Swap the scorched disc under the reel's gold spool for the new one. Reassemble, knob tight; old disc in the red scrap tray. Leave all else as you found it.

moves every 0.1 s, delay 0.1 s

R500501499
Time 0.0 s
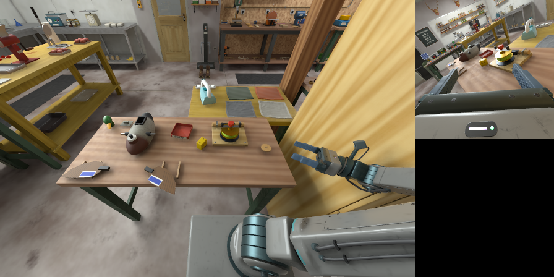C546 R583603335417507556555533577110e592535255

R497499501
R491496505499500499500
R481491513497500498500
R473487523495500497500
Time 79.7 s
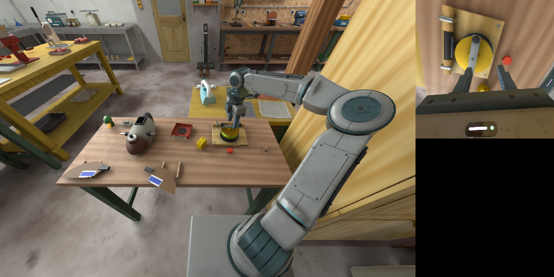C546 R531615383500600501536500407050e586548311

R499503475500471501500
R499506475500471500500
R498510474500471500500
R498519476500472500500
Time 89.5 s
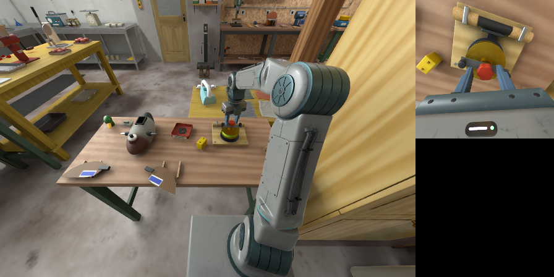C546 R532621392500600500591500542046e547532308

R503501499500438501500
R503501500500436500500e516509512
R503501500500436500500
R502501499500436500500
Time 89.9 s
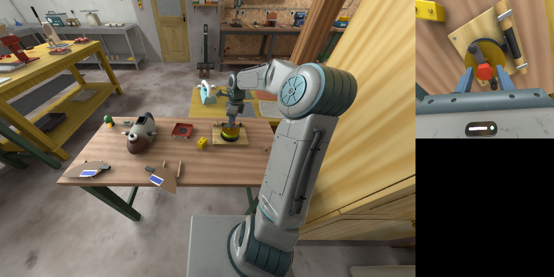C546 R533621393500600500527500596046e553533310

R501500498500436500500
R500500498501436500500e518511511
R499500498501436501500
R500499498500436500500
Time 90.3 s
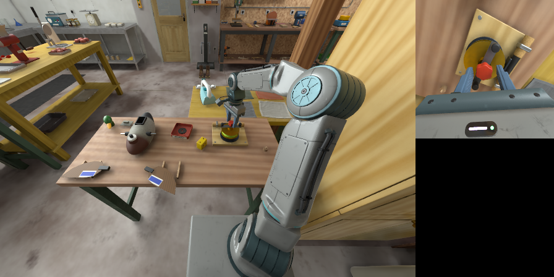C546 R532621392500600500432500574046e560535310

R500499497500436500500e519515514
R500500498500437500500
R502501498501437500500
R501501499501436500500e521519515
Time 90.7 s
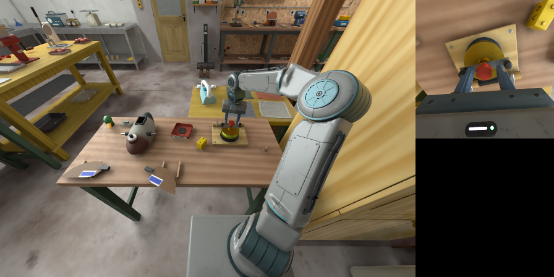C546 R532621392500600500400500504046e565538312

R501501499500436500500
R501500499500437500500
R500500498501437500500e521523517
R500500498501436500500
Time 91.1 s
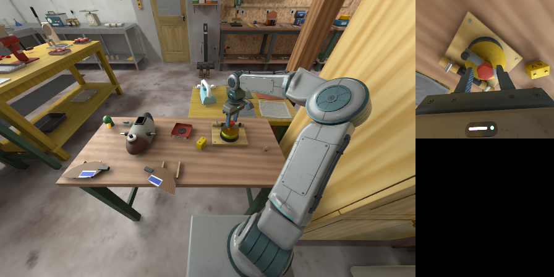C546 R532621392500600500443500418046e576545314

R502501499500436500500
R501501499500436500500e517526518
R500500498500436501500
R500500498501437501500
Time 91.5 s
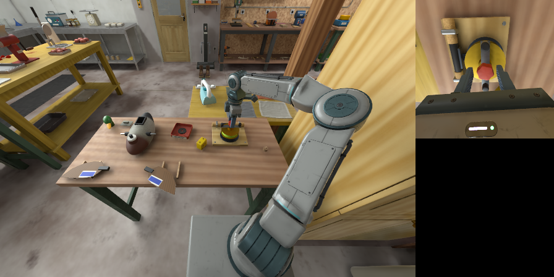C546 R532621392500600500530500404046e584553318

R501501499501437500500e513528517
R500501498501436500500
R501501498501436500500e510529518
R501501498501436500500
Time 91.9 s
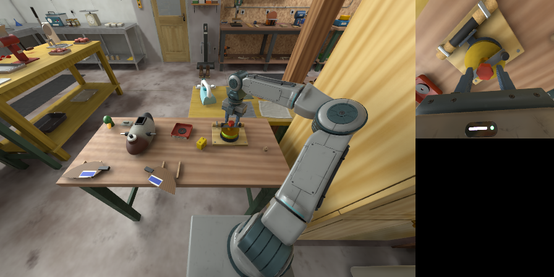C546 R532621392500600500588500453046e588560321

R500501498501437500500e506528517
R500501499500448500460
R500501499500471500460
R501500499500491500460
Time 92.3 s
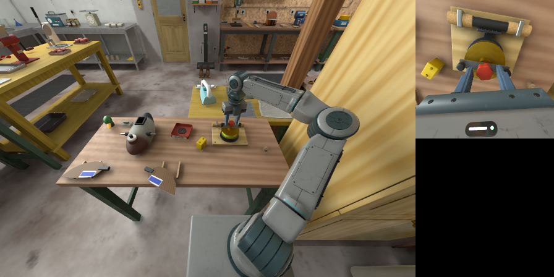C546 R532621392500600500595500532031e592569325

R501500498500499500490
R501500498500512500490
R501500498500535500490
R501500498500555500500e489487499
